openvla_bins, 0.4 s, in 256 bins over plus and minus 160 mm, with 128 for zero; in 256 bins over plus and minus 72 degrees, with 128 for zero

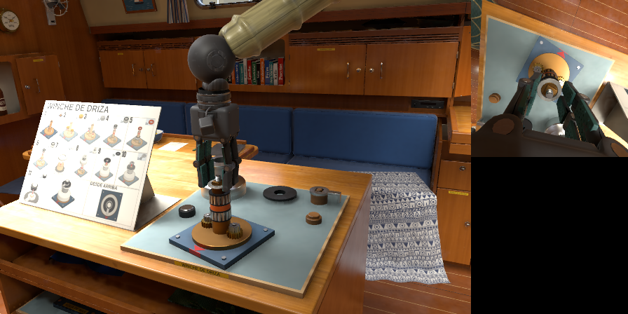R -35 40 769, 4 94 33, -90 -11 42, 41. Base. Camera 435, -5 -95 -32

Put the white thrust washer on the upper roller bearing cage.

129 137 131 128 128 128 83 128 128 128
